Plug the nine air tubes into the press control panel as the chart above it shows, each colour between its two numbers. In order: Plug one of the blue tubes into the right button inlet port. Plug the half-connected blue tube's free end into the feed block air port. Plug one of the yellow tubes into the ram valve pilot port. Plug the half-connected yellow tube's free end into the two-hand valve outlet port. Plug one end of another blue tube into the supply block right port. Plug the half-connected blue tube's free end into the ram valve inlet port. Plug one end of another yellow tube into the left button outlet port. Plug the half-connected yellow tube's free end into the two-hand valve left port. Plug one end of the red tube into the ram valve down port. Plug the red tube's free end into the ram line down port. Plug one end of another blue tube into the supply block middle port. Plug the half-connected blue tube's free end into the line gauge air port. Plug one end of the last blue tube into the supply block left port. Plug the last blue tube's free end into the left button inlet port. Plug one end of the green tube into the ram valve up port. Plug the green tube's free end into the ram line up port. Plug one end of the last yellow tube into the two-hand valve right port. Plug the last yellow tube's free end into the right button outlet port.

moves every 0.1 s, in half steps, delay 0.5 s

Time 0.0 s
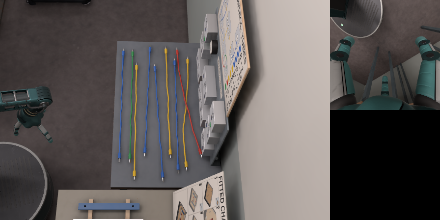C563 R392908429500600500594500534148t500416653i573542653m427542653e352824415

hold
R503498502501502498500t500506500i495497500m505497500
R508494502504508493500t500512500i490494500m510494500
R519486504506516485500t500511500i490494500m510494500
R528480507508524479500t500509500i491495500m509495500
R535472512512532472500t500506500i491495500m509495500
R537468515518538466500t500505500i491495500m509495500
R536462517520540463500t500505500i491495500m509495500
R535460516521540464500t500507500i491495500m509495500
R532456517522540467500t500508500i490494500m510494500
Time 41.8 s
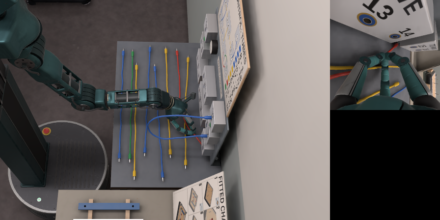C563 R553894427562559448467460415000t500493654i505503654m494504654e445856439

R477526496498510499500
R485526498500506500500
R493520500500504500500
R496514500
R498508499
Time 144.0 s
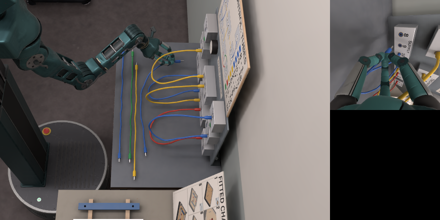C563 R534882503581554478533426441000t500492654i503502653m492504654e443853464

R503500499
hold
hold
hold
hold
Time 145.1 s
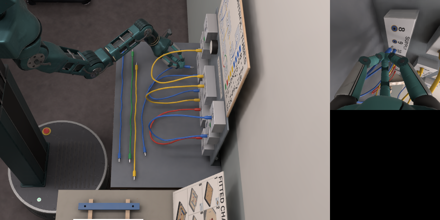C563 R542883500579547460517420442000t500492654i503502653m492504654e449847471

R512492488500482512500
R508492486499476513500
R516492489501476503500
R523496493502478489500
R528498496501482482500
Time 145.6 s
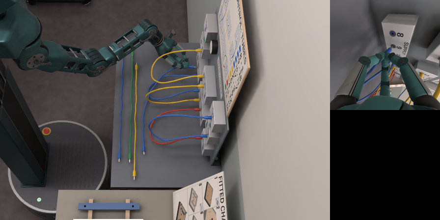C563 R547883500579549463522421443000t500492654i503502653m492504654e453844471

R532500498501486479500
R535500500500492484500
R535500500i462478459
R535498500
R531496500
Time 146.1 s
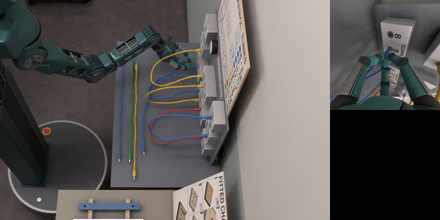C563 R549882498584549478533421448000t500492654i502501653m492505654e453847466

R520498498i463479460m541476458
R508498498
R498500496
R492500498
R494500499
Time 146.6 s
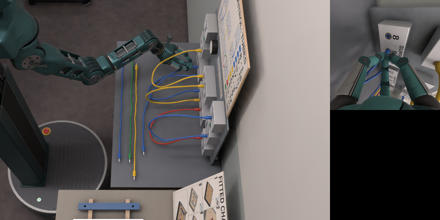C563 R550881498588544482530419449000t500492654i502501652m492505654e451848464

hold
Rt500533477i467481468m536479467
Rt500527483i473484477m531482476
Rt500524486i476486482m527484480
R501500498t500516490i485491488m519489486
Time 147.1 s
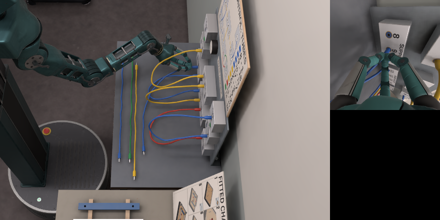C563 R549881498589542482528419449000t500492654i502501652m492505654e448850463

R503500499t500501495i501500496m504498494
Rt500490498i513507499m493504498
Rt500489499i513508501m491505499
R497498501t500489500i511506502m491505500
R494492506t500496500m495503501
R481488512501502498500m499501500
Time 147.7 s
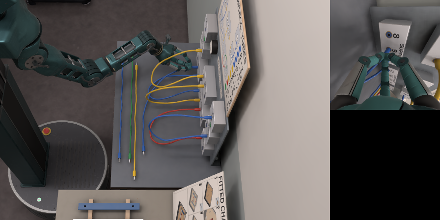C563 R549881498589542482528419449000t500491654i503502653m492505654e448850463

R463490515503506499500t500501500
R438498522505514499500t500501500
R416506524507522497500
R395514519509528496500
R381520508512534495500
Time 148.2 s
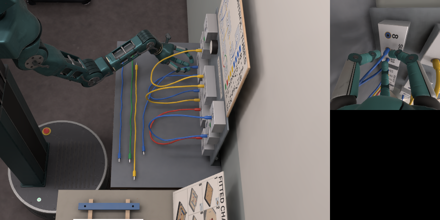C563 R548880499589542482528419449023t500479652i516509653m482510652e447851464

R378520490515538495500
R383516474516542496500
R392508450520544498500
R402500430523546497500
R418494412524546498500
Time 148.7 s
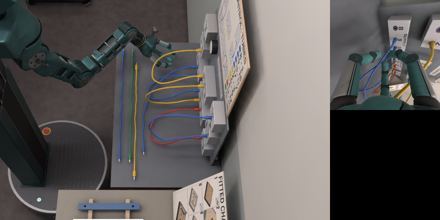C563 R523882504584542466514423438022t500480652i517510653m483510652e434856464

R433488397524544498500
R449482386526544499500
R462480380525542501500
R477476375523540500500
R490474373521538501500
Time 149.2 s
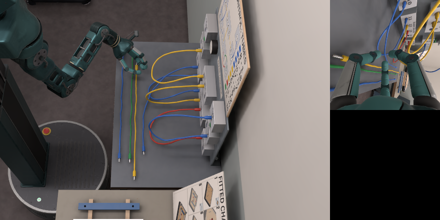C563 R497884491570547446487435425022t500480652i516510653m483510652e422861456

R505474375518534501500
R520474377516532500500
R538474381514528499500
R555478391512524500500
R568486410507520500500
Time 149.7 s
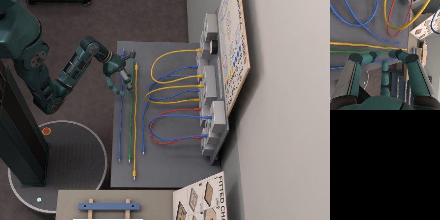C563 R485878456545563437455455423022t500480652i517510653m483510652e409863437

R570494430503514499500
R554498456501508498500
R536500475
R518500490498502499500
R507500497
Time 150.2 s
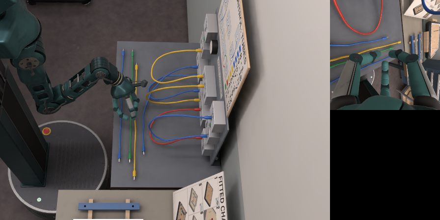C563 R495873426529572437437464431022t500480652i517510653m483510652e414863439

hold
hold
R501506498t500501500i499500500m502499500
R499514497t500503499i495497498m504498499
R499532495500502500500t500501500i499500500m501499500
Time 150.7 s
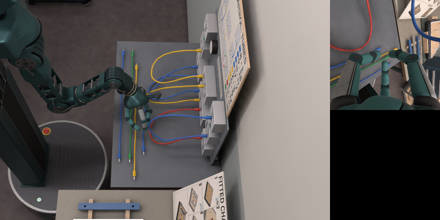C563 R503873419526572436433465434022t500480652i517510653m483510652e422863439

R500548493
R502558489500502500500
R500558488500502500500
R501546491
R501530494
hold
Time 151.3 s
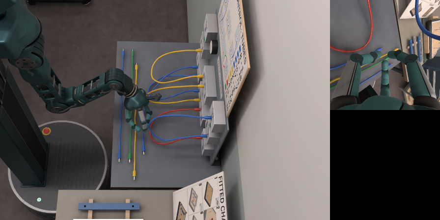C563 R503878418525572435433465435018t500482652i514508652m485509652e419863439

hold
R500500500
hold
hold
R501508494500502500500
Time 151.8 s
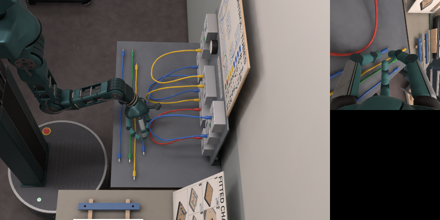C563 R503890416524572435432465436019t500482652i515509652m485509652e415863438

R503518488
R505528484
R504532486
R502526492
R500516496
R501508498
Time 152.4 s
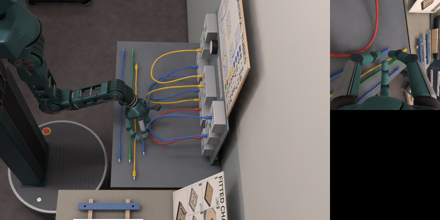C563 R503891415524572435432465436019t500482652i515509652m485509652e414863438

R500504500
hold
hold
R499504502t500504501i496497500m503498501
hold
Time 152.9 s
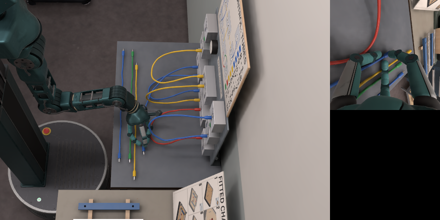C563 R504897413524572435432465436019t500482652i515509652m484509652e414863438

R498506503t500504500i495497500m504498500
R498506503500502500500t500505500i495497500m505497500
Rt500505500i495497500m505497500
R499504502i495497500m505497500
R499506502t500506500i495497500m506497500
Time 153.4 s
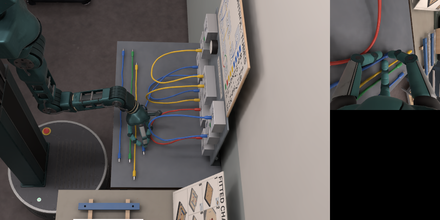C563 R504898413524572435432465436015t500485652i514508653m485508653e414863438

Rt500502500i495497500m507496499
R497502501t500501499i494497499m503498498
R496496502502500501500t500511495i489494493m513493492
R493478512503500502500t500524486i474485479m528484479
R486458524504500500500t500532478i465480465m538478465
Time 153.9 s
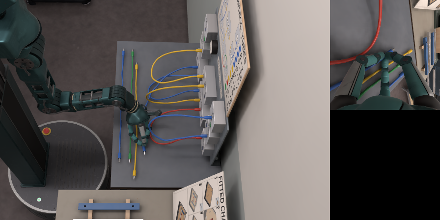C563 R504898413524572434431465437003t500490653i507504653m490506654e413863438

R476438544505500499500t500526483i473485476m532482474
R468428562507500497500t500520488i480489484m525486482
R467422578507498497500t500524486i476486480m528484478
R468422588505496496500t500527483i473484476m532481473
R473422596503492495500t500530480i470483471m535480468
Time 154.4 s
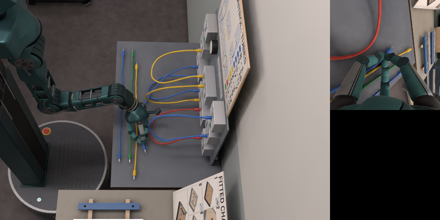C563 R503895415524573436431466436000t500491653i502501652m492504654e413863438

R478424599501486494500t500532477i467481466m538478463
R486424601500482493500t500535474i465480462m541477459
R493426603498478492500
R502428602496472491500
R512428600494466490500
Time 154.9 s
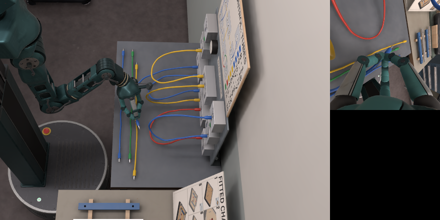C563 R494873438530575441433472431000t500491653i502501652m492505654e415863440

R526430597494462490500
R540432593495458492500
R556436587495456492500
R568440578498452492500
R580444569500450493500
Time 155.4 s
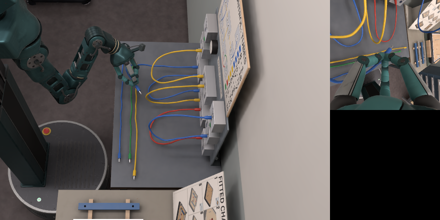C563 R493855462547570447446475419000t500491653i502501652m492504654e424861450

R589446562500450496500
R598452554502450497500
R603456545502448497500
R599464533504452498500
R588474524504460498500
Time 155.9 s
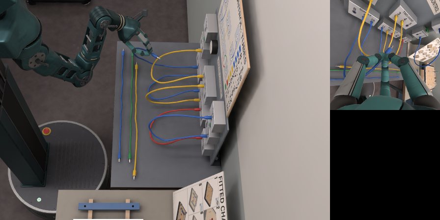C563 R510836489572563472485474405000t500491653i502501651m492504654e442852466

R564484514504472498500
R540490507504482498500
R520496502503490499500t500533477i467481466m538478463
Rt500528482i472484475m533481472
Rt500522487i478488483m527485480
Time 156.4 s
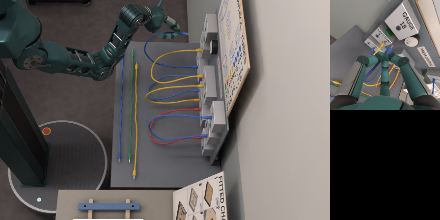C563 R534825501579562503523475406000t500492653i502501651m492504654e460842466

Rt500519490i482490487m523487484
Rt500519489i482490486
hold
R500500500
R507500500
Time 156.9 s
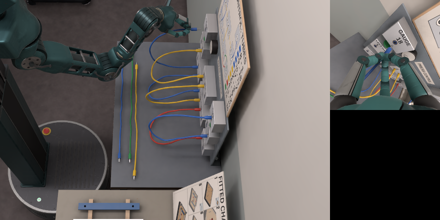C563 R542824503578561513534476409000t500491653i502501652m492505654e467837463

R513500501
R519500500
R522500499
R521498501
R518498501500502496500
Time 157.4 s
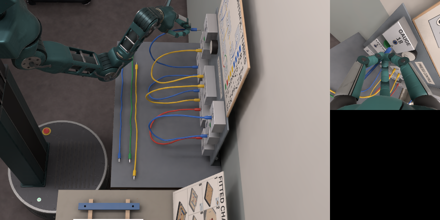C563 R542824503578561513534476409000t500491654i502501652m492505654e467837463

R519498500500502488500
R523498500500504481500
R531500500500504477500t500522486i478487482m527484479
R532502501502504478500t500525484i474485478m531482475
R533502499502502485500t500524485i475486479m530483476
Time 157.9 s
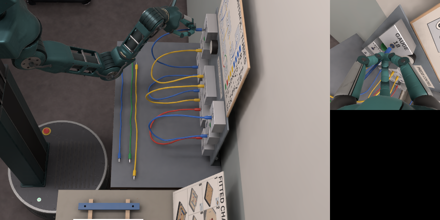C563 R547824503578561513534476409000t500491654i502501652m492505654e469835463

R530504501t500522487i477487481m528484479
Rt500523486i476486480m529484477
R518500501t500524485i475486479m530483476
R506502501t500525484i474485478m531482475
R495504501500502496500t500526484i474485477m531482474
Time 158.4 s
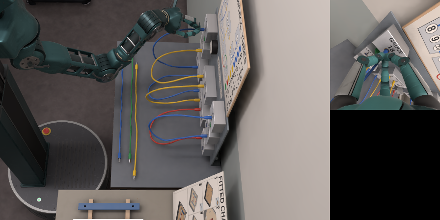C563 R552823503588547511527472408000t500492653i502501652m492504654e465839462

R486506501t500526483i473484476m532481473
R479504499500500500500t500527483i472484475m533481472
R481502500t500527482i471483474m533481471
Rt500528481i470483472m533481470
R496502500i469482471m534480469
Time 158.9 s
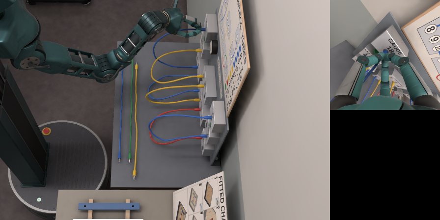C563 R552823503588546511526472408000t500492653i502501652m492504654e465839462

Rt500529480i468482470m535480468
Rt500530479i468481469m535480467
Rt500530478i467481467m536479465
Rt500530479i467481468m535480466
R502500501t500520486i478487480m525485478
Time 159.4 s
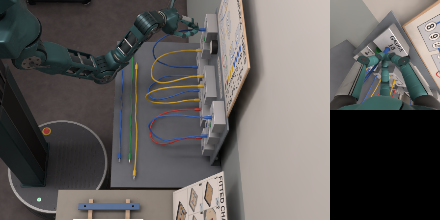C563 R549823503588546511526471408000t500492653i503502652m493504653e463841462

Rt500501496i498499495m505497493
R502500501t500489500i512507501m491505499
Rt500488500i513508502m489506500
R500496500t500489501m489506501
R495488497t500496500m495503501
R485478494
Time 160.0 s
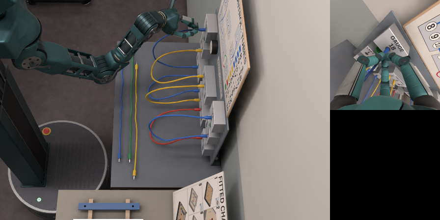C563 R549823503588546511526471408000t500492653i503502651m493504653e463841462

R472468493503498499500t500501500m501500500
R450462491504494500500
R430464489504488500500
R411484489503482502500
R399508494501476505500
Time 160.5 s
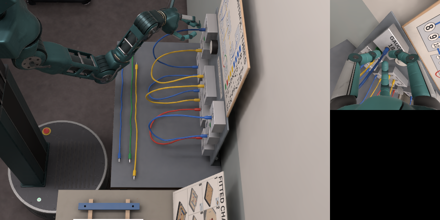C563 R548821502588546511526471408023t500479652i517510653m482510653e463841462

R398536500499472506500
R402560505498468508500
R409578509495464509500
R415586510495464509500
R420594513493464508500
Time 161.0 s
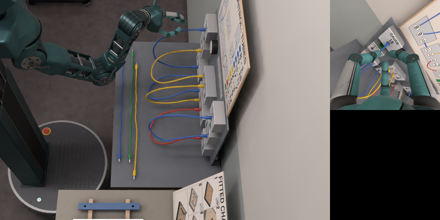C563 R531815500586546522536475410023t500480652i517510653m483510652e462842461

R426598514494462506500
R431600515492462505500
R435602515492462502500
R440604515493460500500
R444606516492460498500
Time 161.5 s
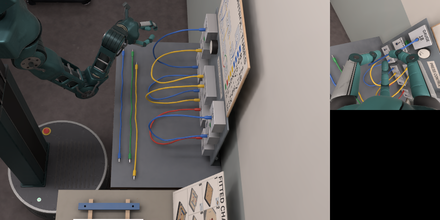C563 R503836503571553547566475429023t500480652i517510653m483510652e441857450

R450608517491460492500
R456608516490460489500
R466600515490462489500
R475584515492468490500
R484558511494478494500
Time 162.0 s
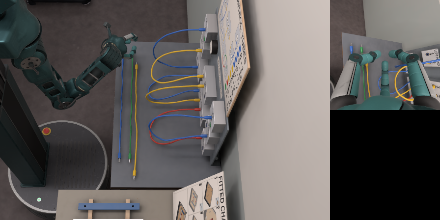C563 R487861508552557564585472456023t500480652i517510653m483510652e424862444

R491536507496486495500
R498516503
hold
hold
R500500500
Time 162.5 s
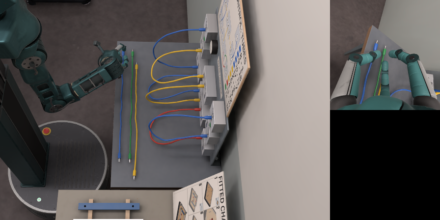C563 R476888512534558574592462488023t500480652i517510653m483510652e415863440

R503506507
R508516514
R509524517
R507528516
R506522510500498500500
R502516504
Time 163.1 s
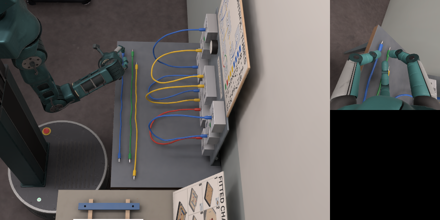C563 R476891513532559574591460492023t500480652i517510653m483510652e415863441

hold
hold
hold
R500502500t500504500i495497500m504498500
R498504499
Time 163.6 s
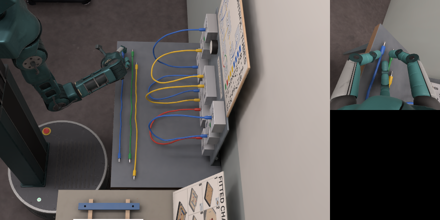C563 R478897517531559575591460493023t500480652i517510653m483510652e418863442

R499504497t500504500i495497500m504498500
Rt500504500i495497499m504497500
R499504497t500504500i495497499m504498500
Rt500504500i495497500m504497500
Rt500504500m505497500
Rt500505500i496498500
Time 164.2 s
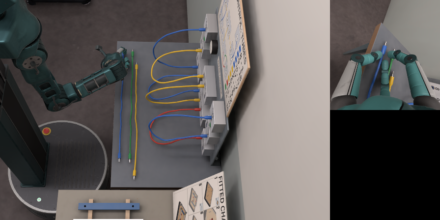C563 R477898516531559575591460493014t500485652i512507653m486508652e417863442

R500500500t500505500i495497500m506497499
R502494501498502499500t500506500i495497500m502499499
R511488502497508498500t500502498i495497499
R519482504496516495500t500514493i486492491m517490490
R535480507492528493500t500523486i476486480m528484480
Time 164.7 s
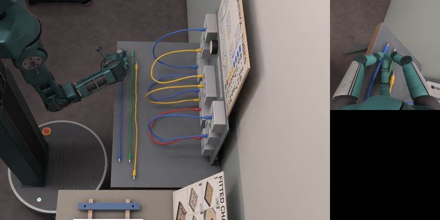C563 R477898516531559575591460493004t500489653i507504653m490506654e417863442

R554482507487536490500t500528482i470483472m534480472
R570484507486542489500t500528482i470483472m534481472
R580488506484546488500t500528481i470483471m534480471
R587488505482548487500t500530479i468482468m536479468
R589486504481548489500t500533476i465480463m538478463
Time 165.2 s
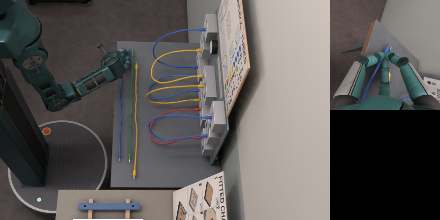C563 R482895516542561568589457484000t500491653i502501653m492505653e417863442

R590484502484546488500t500534475i463479460m540477460
R591482500484546488500
R589482499482548487500
R585482497482548487500
R583482493483548490500
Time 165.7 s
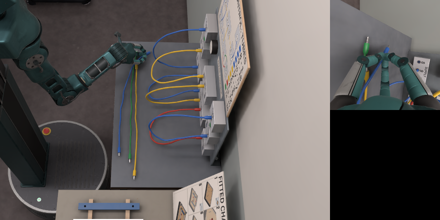C563 R502892517568563538573445460000t500492653i502501652m492504653e423862448

R575482491484546488500
R564482489486542489500
R551484488489536491500
R533488492492524493500
R517494494495514497500
